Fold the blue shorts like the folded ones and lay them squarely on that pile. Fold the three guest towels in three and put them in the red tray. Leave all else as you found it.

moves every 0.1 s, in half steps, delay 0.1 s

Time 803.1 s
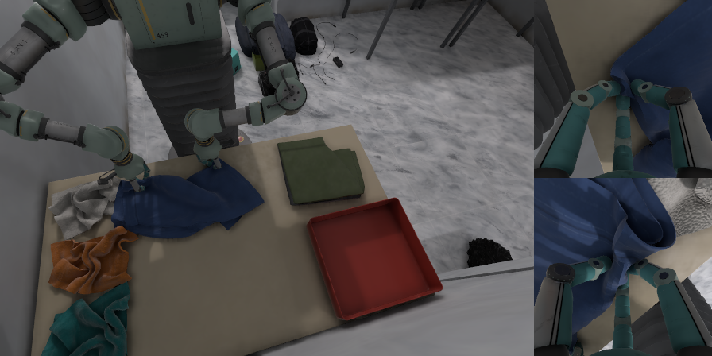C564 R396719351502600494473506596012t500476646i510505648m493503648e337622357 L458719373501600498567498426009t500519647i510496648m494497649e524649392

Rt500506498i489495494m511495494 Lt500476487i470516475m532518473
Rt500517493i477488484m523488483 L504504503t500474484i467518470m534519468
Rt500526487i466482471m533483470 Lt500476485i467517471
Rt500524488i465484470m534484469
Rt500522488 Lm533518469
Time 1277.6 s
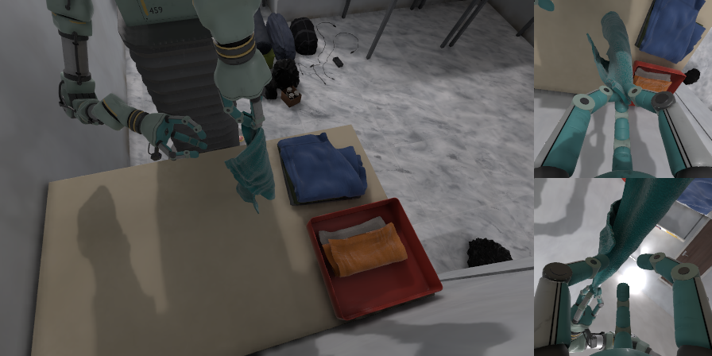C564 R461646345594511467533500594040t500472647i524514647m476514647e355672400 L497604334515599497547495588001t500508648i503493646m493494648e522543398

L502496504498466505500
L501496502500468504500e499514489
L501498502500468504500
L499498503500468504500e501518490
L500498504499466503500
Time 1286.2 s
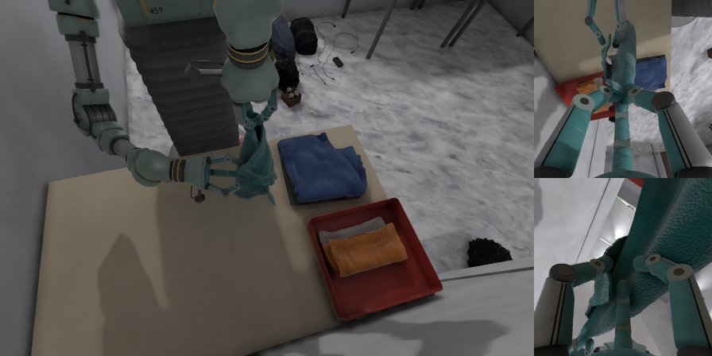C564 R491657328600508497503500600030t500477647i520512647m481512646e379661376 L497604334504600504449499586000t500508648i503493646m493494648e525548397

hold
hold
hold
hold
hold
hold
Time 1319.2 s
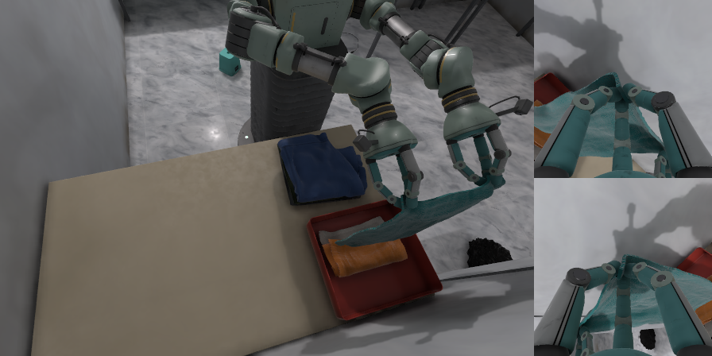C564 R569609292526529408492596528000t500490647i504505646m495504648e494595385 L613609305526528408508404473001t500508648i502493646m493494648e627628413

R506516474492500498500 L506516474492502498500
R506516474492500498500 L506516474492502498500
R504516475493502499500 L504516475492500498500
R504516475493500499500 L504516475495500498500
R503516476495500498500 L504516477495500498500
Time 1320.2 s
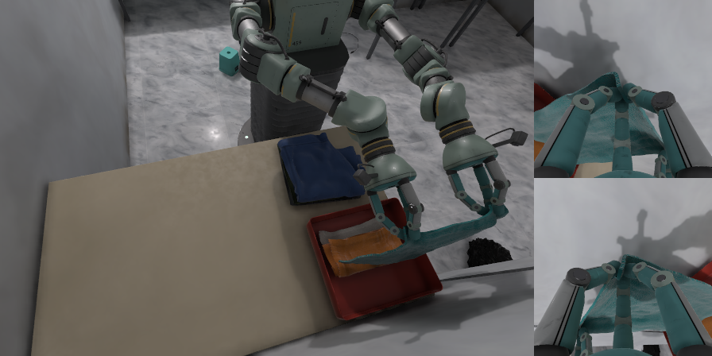C564 R571617280527520406495598519000t500490647i504505646m495504648e501607382 L616617293526520406505402481001t500508648i502493646m493494648e622631411

hold
hold
hold
hold
hold
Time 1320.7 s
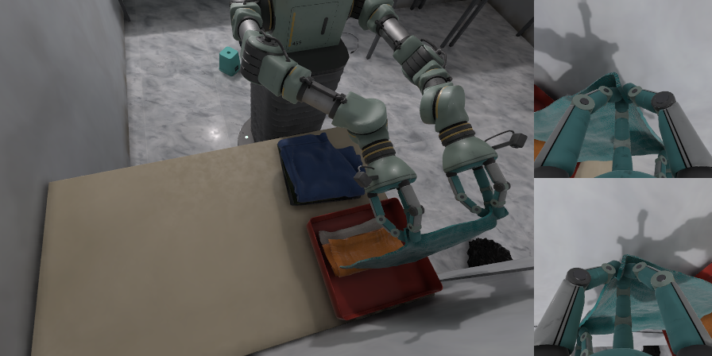C564 R571617280527520406495598519000t500490647i504505646m495504648e501607381 L616617292527519406505402482001t500508648i502493646m493494648e622631411

hold
L499496507
hold
hold
L500498504
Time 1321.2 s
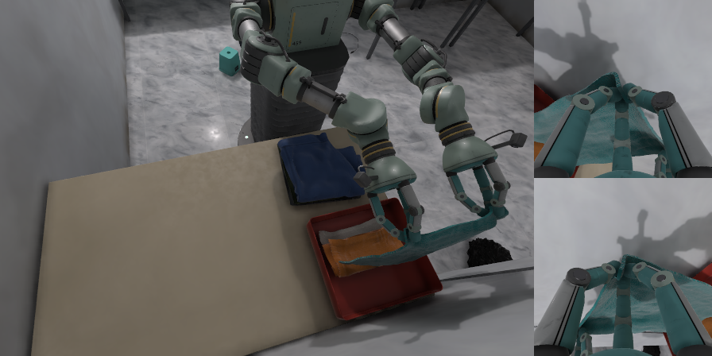C564 R571617280527520406495598519000t500490647i504505646m495504648e501607381 L616617292527519406505402482001t500508648i502493646m493494648e622631411

hold
hold
hold
hold
hold
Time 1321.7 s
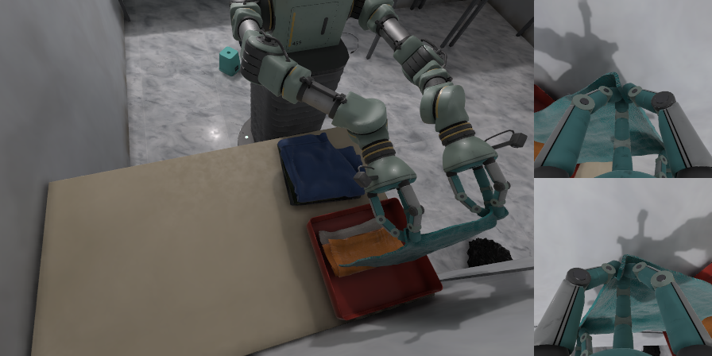C564 R571617280527520406495598519000t500490647i504505646m495504648e501607381 L616617292527519406505402482001t500508648i502493646m493494648e622631411

hold
hold
hold
hold
hold
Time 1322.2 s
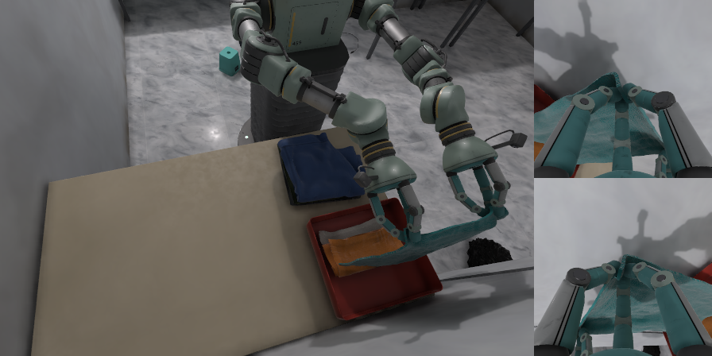C564 R571617280527520406495598519000t500490647i504505646m495504648e501607381 L616617292527519406505402482001t500508648i502493646m493494648e622631411

hold
hold
R499498503 L499498503
R500500500 L501500502
R502504495 L500502500
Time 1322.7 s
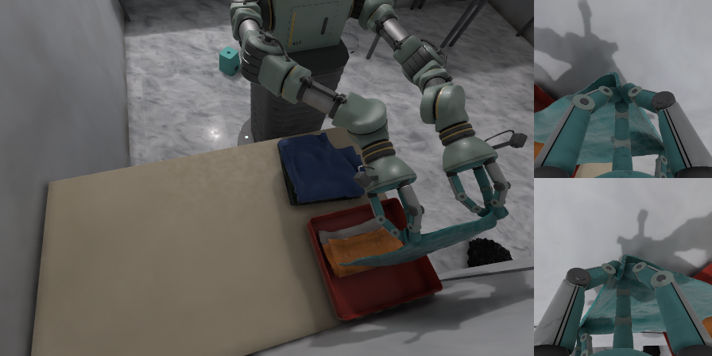C564 R571617279527520406495598519000t500490647i504505646m495504648e501607381 L617617292527519406505402482001t500508648i502493646m493494648e622631411

R504508491497500499500 L501506497
R504512491 L503512496
R505516493 L503518496
R502520499500502500500 L501522502
R499522507502502499500 L498524508503500501500
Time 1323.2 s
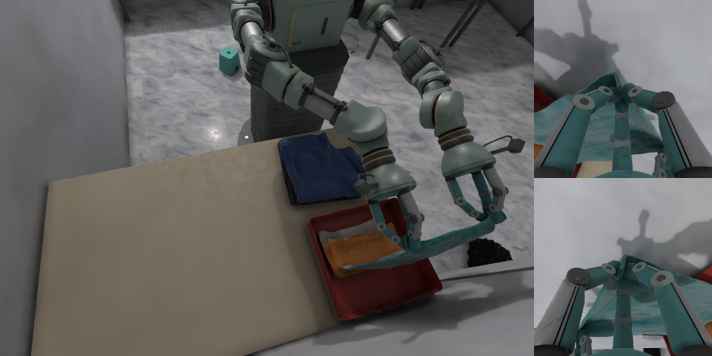C564 R572620277527519405495598518000t500490647i504505646m495504647e504610381 L617620291527519406505402482001t500508648i502493646m493494648e621632410

R497522511503500501500 L498522513
R494520515504500500500 L497518515504500503500
R493514517505500502500 L496514518505500502500
R494512522505500502500 L494510522505500502500
R492506527505500502500 L493508524505500502500
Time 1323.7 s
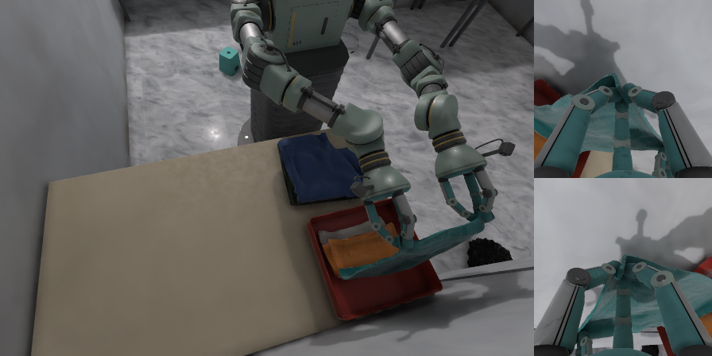C564 R572625279526522406495598521000t500490647i504505646m495504648e503612380 L617625293526522406506402479001t500508648i502493646m493494648e623635411

R491506530505500502500 L493506529505500502500
R490504533505500502500e486484503 L494504531505500502500
R491504534505500502500e488484502 L492504532505500502500
R491504534505500502500 L491504530505500502500
R490506533506500503500 L491506530507500501500
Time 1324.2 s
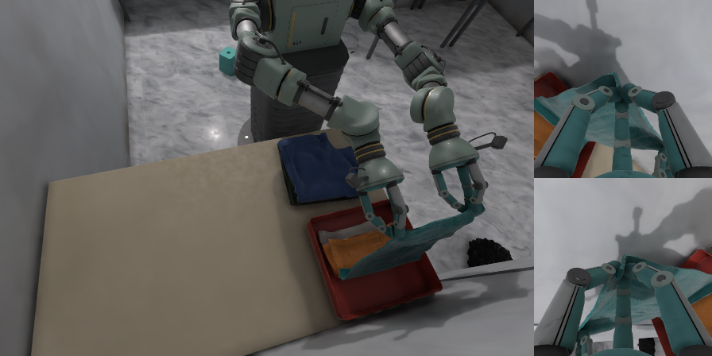C564 R570627285526526407493597525000t500490647i504505646m495504648e498608381 L615627298526526407507404475001t500508648i502493646m493494648e627638412

R491508530508500502500 L490508528508500502500
R490510528508500502500 L492508527508500502500
R492508527507500501500 L494508526506500503500
R492510527506500503500 L494510526505500502500
R494510526506500503500 L494510526507500501500
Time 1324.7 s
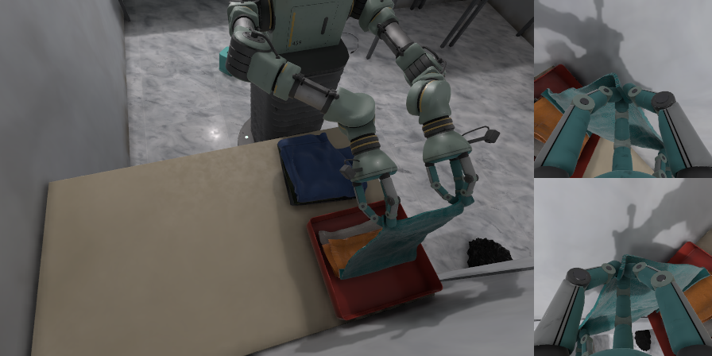C564 R569630291525531409492595530000t500490647i504505646m495504648e493605381 L613630304526532409509405469001t500508648i502492646m493494648e629640414

R492512527506500503500 L493510524508500502500
R492512527507500501500 L493512524508500502500
R492512527507500501500 L493514524508500502500
R493512524508500502500 L493512524507500501500
R495510523506500503500 L493510524505500502500
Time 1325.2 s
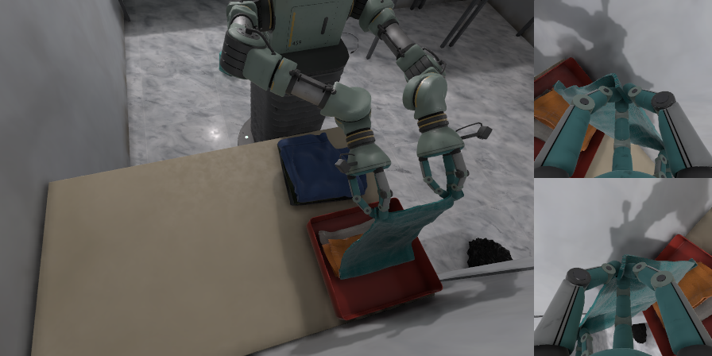C564 R567633296525537410491593536000t500490647i504505646m495504648e490603382 L612633309525538411510407464001t500508648i502492646m493494648e631642415

R496506518505500502500 L496506518505500502500
R497502511
hold
hold
hold
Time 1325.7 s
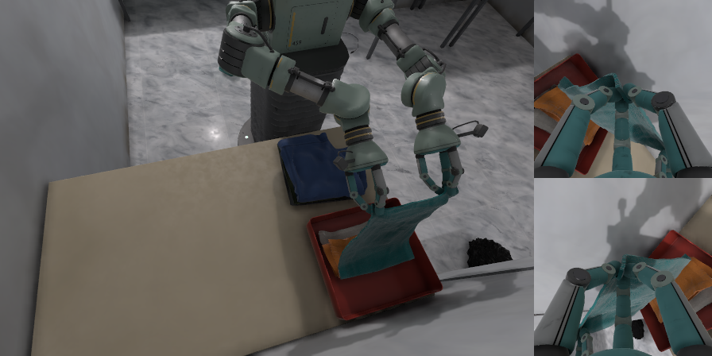C564 R567635299525540412490592538000t500490647i504505646m495504648e489602382 L612635311525540412511409461001t500508648i502492646m493494648e632643415

L497496504
hold
hold
R497502511503500501500 L497502511
R496508518504500503500 L496508518503500501500
R493512524505500502500 L495514523505500502500
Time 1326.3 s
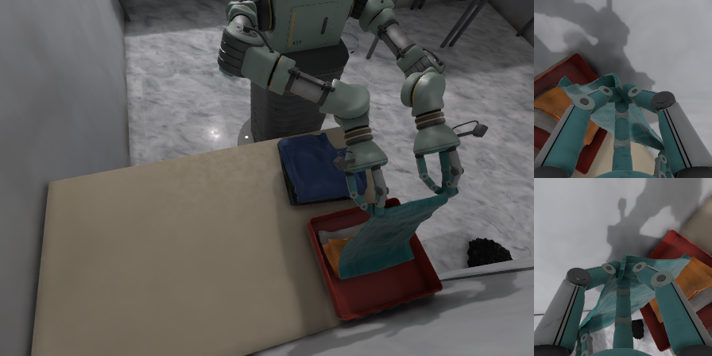C564 R566635299525540412490592539000t500490647i504505646m495504648e489602382 L611635311525540412511409461001t500508648i502492646m493494648e632643415

R493514524505500502500 L495514523508500502500
R493514524508500502500 L493514524508500502500
R495514523508500502500 L493514524508500502500
R495514523508500502500 L493514524508500502500
R493514524508500502500 L493514524508500502500
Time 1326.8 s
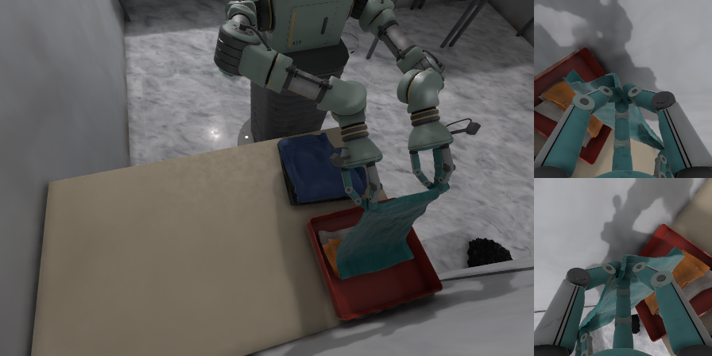C564 R565639304524545414488589543000t500490647i504505646m495504648e487602382 L610639316524545414512411456001t500508648i502492646m493494648e633646416

R493514524508500502500 L493514524508500502500
R493512524508500502500 L493514524508500502500
R493514524508500502500e501496502 L495514523508500502500
R493514524 L495514523508500502500
R495514523506500503500 L495514523508500502500
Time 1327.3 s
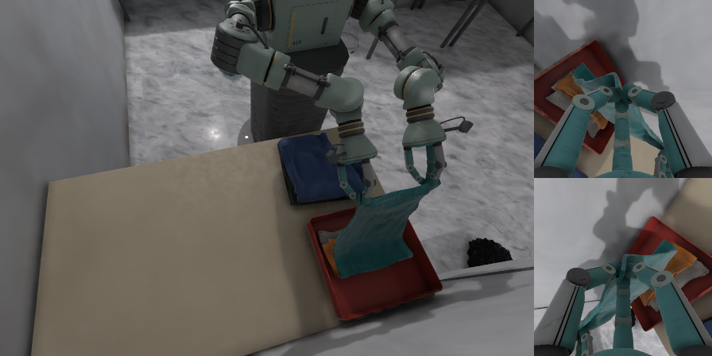C564 R564643308523551417487586549000t500490647i504505646m495504647e485601383 L609643321523551417514414451001t500508648i502492646m493494648e634648417

R495516523508500502500 L495514523507500501500
R495514523508500502500 L495514523507500501500
R495516523508500502500 L492514523508500502500
R495516523508500502500 L492514523508500502500
R492516523508500502500 L494516522508500502500
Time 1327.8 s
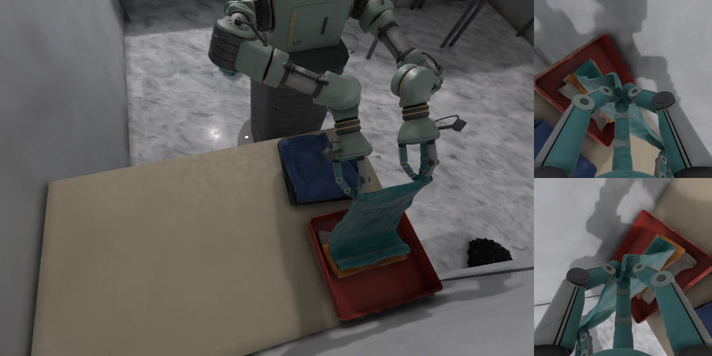C564 R563647313522555420485583553000t500490647i504505646m495504647e484600383 L607647326522556420515417446001t500508648i502492646m493494648e635649418

R492516523508500502500 L495516523508500502500
R494514522507500501500 L495516523508500502500
R495514521507500501500 L495514523506500503500
R495516521508500502500 L494514522506500503500
R494514519 L494514519505500502500
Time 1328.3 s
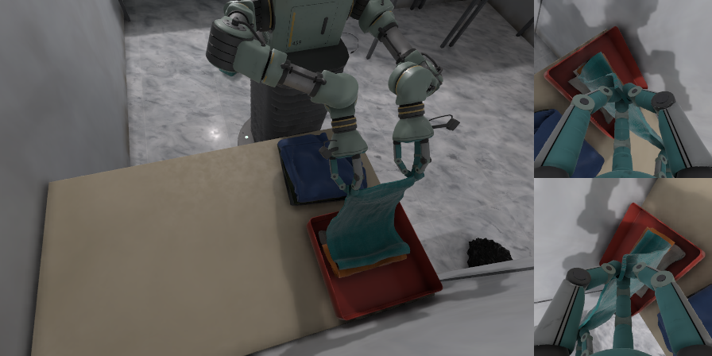C564 R561651318522560423484580558000t500490647i504505646m495504647e482600383 L606651330521561424516421441001t500508648i502492646m493494648e636651418

R495512516505500502500 L495510516505500502500
R495506512 L496508514504500500500
R498504508503500501500
hold
R500498504
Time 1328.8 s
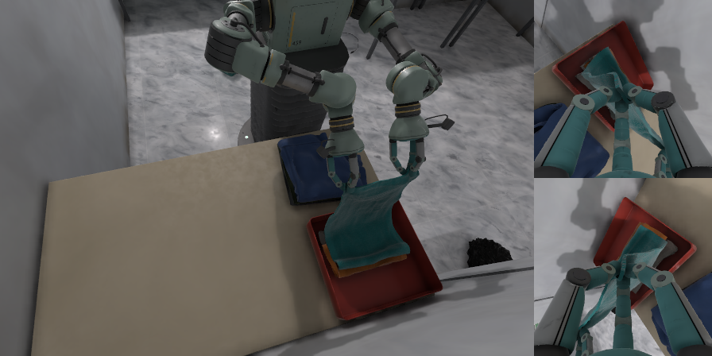C564 R560654320521564426484577561000t500490647i504505646m495504647e482600383 L605654333520564426517423438001t500508648i502492646m493494648e636652419

hold
hold
hold
hold
hold
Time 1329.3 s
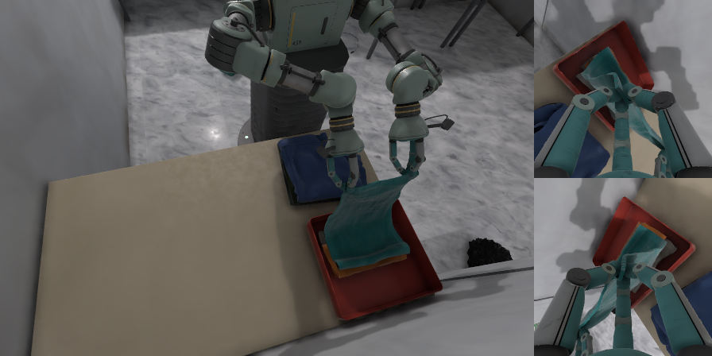C564 R560654321521564426483577562000t500490647i504505646m495504647e482600383 L605654333521564426517423438001t500508648i502492646m493494648e636652419

hold
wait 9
R498496505 L498494505
R498494508 L498492508
R497492511501500502500 L497490511501500502500
R496488514 L496490514
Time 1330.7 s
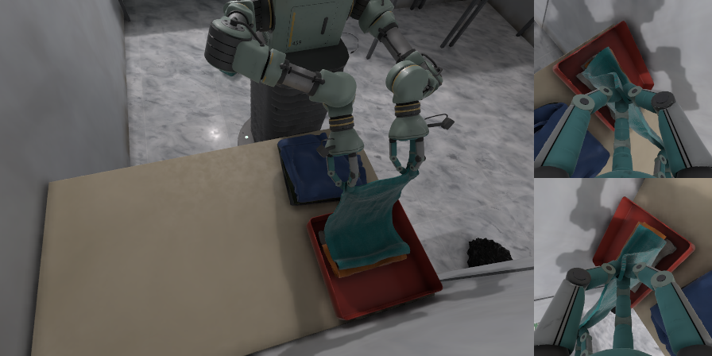C564 R560654321521564426483577562000t500490647i504505646m495504647e482600383 L605654334521564426517423438001t500508648i502492646m493494648e636652419

R495488516503500501500 L494488515503500501500e494502497
R495488516 L493488517e494502497
R493488517503500501500 L493488517
R493490517 L493490517
R495490516 L496490518503498501500
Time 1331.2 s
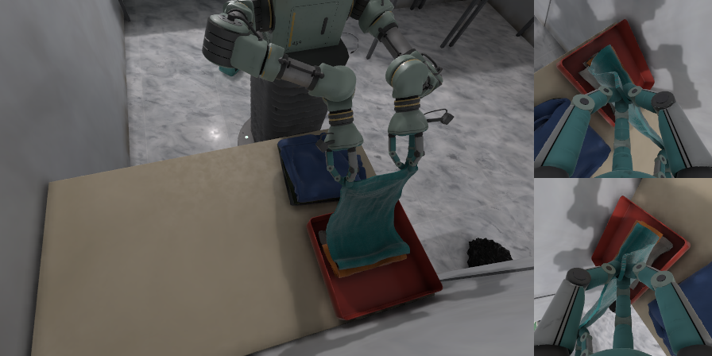C564 R559652324520565427483576563000t500490647i504505646m495504647e481598384 L604652336520565427517424437001t500508648i502492646m493494648e636651419

R496490518 L494490519
R496490518503500501500 L494490519
R494490519 L494490519
R493492517 L496490518
R495492516 L496492518503500501500
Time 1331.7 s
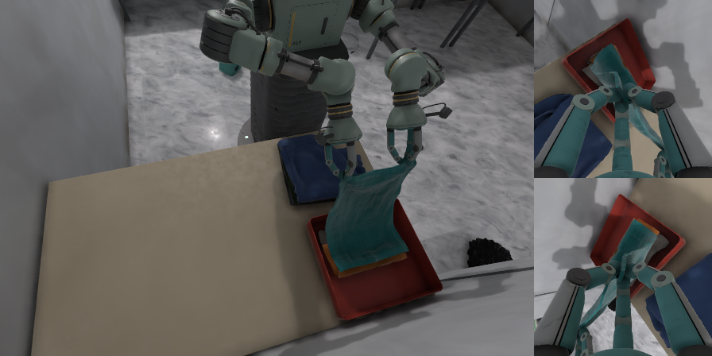C564 R558651328520566428482575564000t500490647i504505646m495504647e479596385 L603651340521566428518425437001t500508648i502492646m493494648e637650419

R496494514 L497494515
R497494511 L497494511
R498496508 L498494508
hold
L498496505
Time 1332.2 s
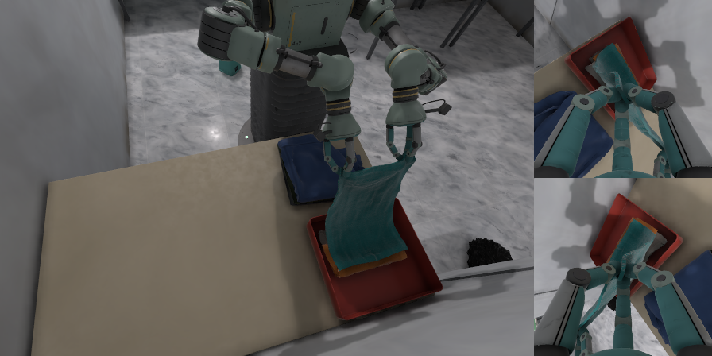C564 R558650330520566428482575564000t500490647i504505646m495504647e478595386 L602650342520567429519426436001t500508648i502492646m493494648e638648419

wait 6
R501498502 L501498502
R502500499 L502500499
R502502495 L502502495498502501500
R503504489 L503504489497502499500
R505508484 L503508485
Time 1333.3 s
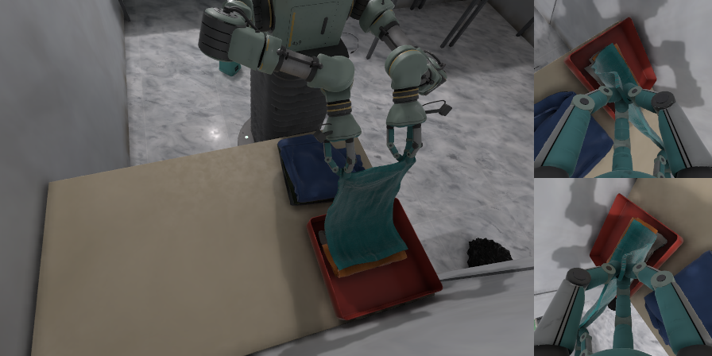C564 R558650329520566428482575564000t500490647i504505646m495504647e479595386 L603650341520567428518425436001t500508648i502492646m493494648e638649419

R506510478497500499500 L506510481496500497500
R505510477 L506510478
R507508476497500499500e514514492 L508508477495500498500
R507504476497500499500 L509504475
R509502475495498498500 L507502476495500498500
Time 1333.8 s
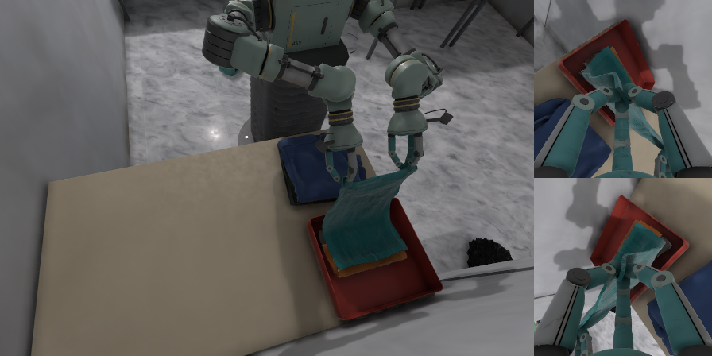C564 R559653323520565427482576563000t500490647i504505646m495504647e481598384 L604653336521565427517424438001t500508648i502492646m493494648e636652419

R508500473 L506500474
R508500473495500498500 L506500474495500498500
R508498473 L508498473
R508498473495500498500 L508498473495500498500
R508498473 L508498473
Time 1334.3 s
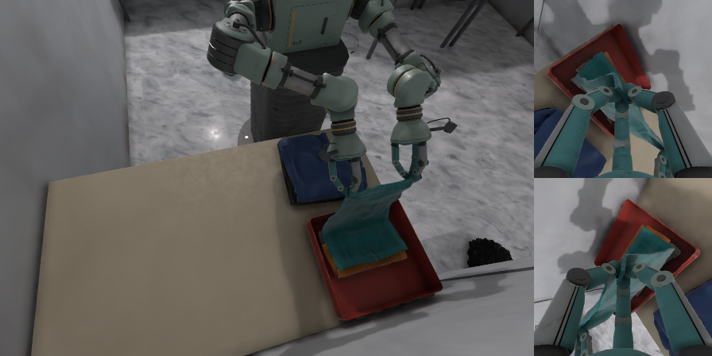C564 R561654317521563425483578561000t500490647i504505646m495504647e483601383 L606654329521562425517422440001t500508648i502492646m493494648e635652418

R508500473495500498500 L508500473495500498500
R508500473495500498500 L509500475495500498500
R509504475495500498500 L509502475493500499500
R507504476495500498500 L507504476493502499500
R506506474495500498500 L507506476493502499500
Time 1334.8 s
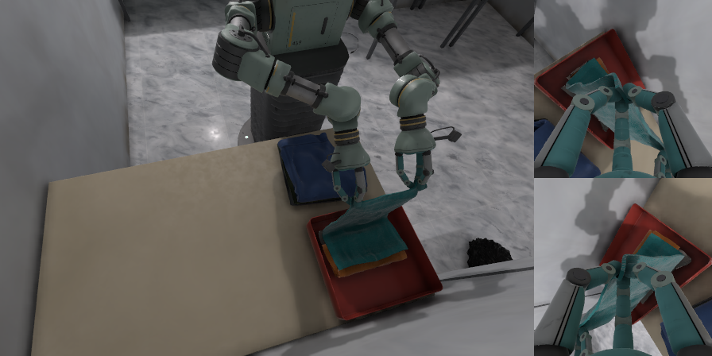C564 R563654310522560423484580558000t500490647i504505646m495504647e486604381 L608654322522559422516419443001t500508648i502492646m493494648e634652417

R506508474492500498500 L507508476495500498500
R506510474 L507508476494500497500
R507510476492500498500 L505510477494500497500
R508512477 L505512477493500499500
R508512477493500499500 L505512477493500499500
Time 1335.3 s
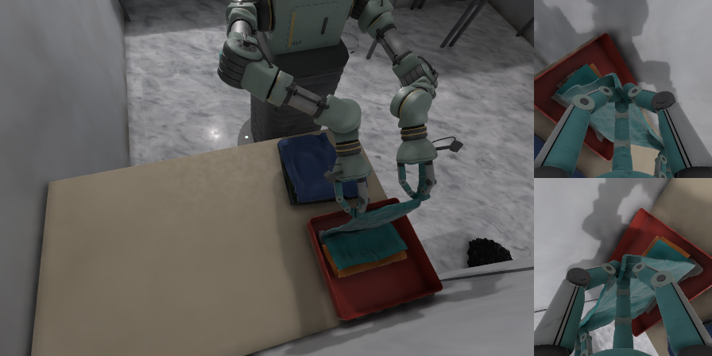C564 R565657303523556420485583554000t500490647i504505646m495504647e488609380 L610657316522555420514416447001t500508648i502492646m493494648e632653417

R506512478495500498500 L506512478495500498500
R504508486495500498500 L505506488
L503502496497500499500
hold
hold
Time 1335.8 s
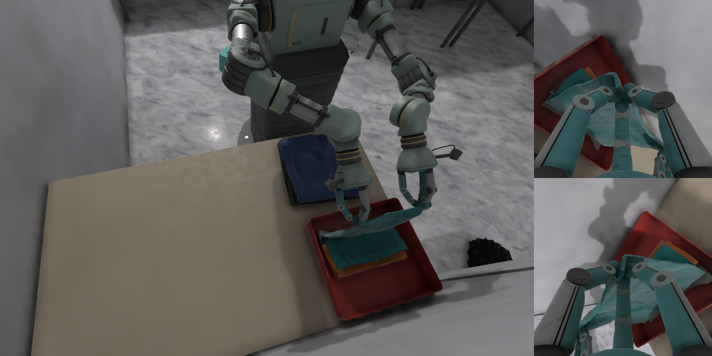C564 R566659299523553418486585551000t500490647i504505646m495504647e491613379 L611659312523552418514415450001t500508648i502492646m493494648e631654417

hold
hold
R498498501 L500498500
R502504495 L502502495
R504510486497500499500 L504508486497500499500
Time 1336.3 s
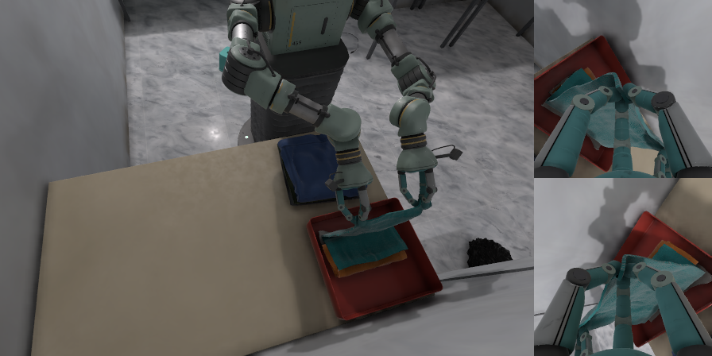C564 R566659299523553418486585551000t500490647i504505646m495504647e491613379 L611659312523552418514415450001t500508648i502492646m493494648e631654417

R506516481495500498500 L506514481495500498500
R505516479495500498500 L506518481495500498500
R506518481495500498500e520528496 L506518481495500498500
R506518481495500498500e523526497 L506518481495500498500
R507518483495500498500 L506518481495500498500
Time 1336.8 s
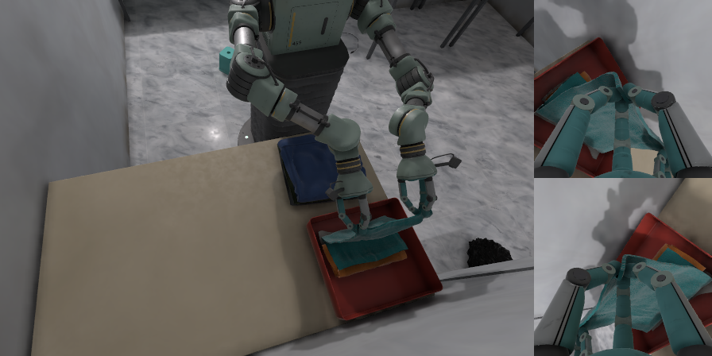C564 R568663295523550417486586548000t500490647i504505646m495504647e493617378 L612663307523549416513413453001t500508648i502492646m493494648e630655416

R506520481495500498500 L504520482495500498500
R507520483495500498500 L504520482495500498500
R504520482495500498500 L507520483495500498500
R504520482495500498500 L507520483495500498500
R504520482 L505518484
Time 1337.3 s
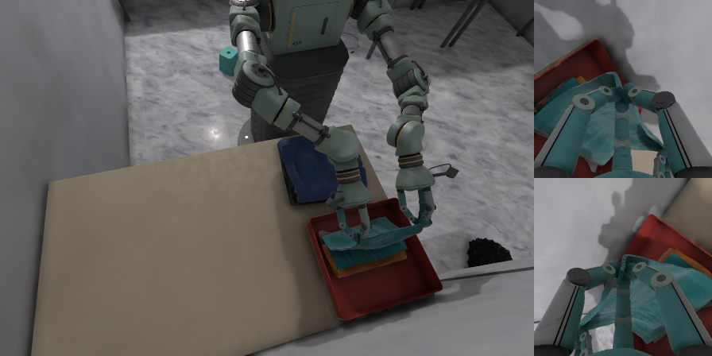C564 R569668290524547415487588545000t500490647i504505646m495504647e496623377 L614668302524546414512411456001t500508648i502492646m493494648e628657416

R507520483496500500500 L504518482497500499500
R507518483496500500500 L505518484497500499500
R505520484495500498500 L507518483495500498500
R504520482 L507520483
R505520484496500497500 L505520484
